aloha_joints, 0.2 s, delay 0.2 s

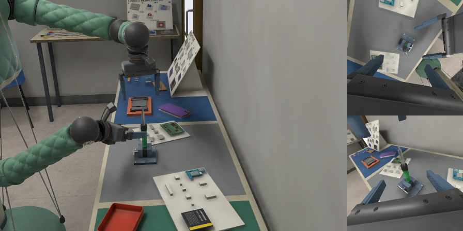R joints 5 11 17 116 70 -84 129, 700 -301 144, 54 75 -37, 81 -58 0, 110. L joints 75 4 -76 87 -107 100 10, 737 -237 255, 1 -1 -100, -93 -35 -1, 110. Torso joints 779. Base. Camera 902 -1485 743, -4 91 -42, 100 3 -2
[1.315, 0.074, -1.327, 1.517, -1.862, 1.753, 0.172, 1.00, 0.089, 0.193, 0.294, 2.018, 1.214, -1.459, 2.252, 1.00, 0.779, 0.000, 0.000, 0.000]

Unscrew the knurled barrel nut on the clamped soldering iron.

[1.325, 0.047, -1.337, 1.482, -1.854, 1.762, 0.168, 1.00, 0.089, 0.192, 0.293, 2.020, 1.212, -1.459, 2.253, 1.00, 0.779, 0.000, 0.000, 0.000]
